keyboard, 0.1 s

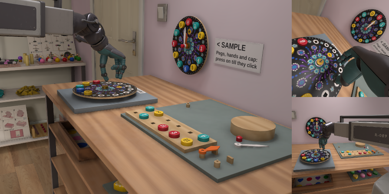R -123 246 1143, 4 100 0, 74 -3 68, 42, tips 15 18 122, 24 75 123, 6 75 123, -8 31 78, -18 32 70. Base. Camera 350, 1 27 96, 100 -2 0

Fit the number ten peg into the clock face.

> d12 f1 s13 e8 x9 thumb -1 -15 4 index 1 10 1 middle 0 9 3 ring 0 1 3 little 0 0 2
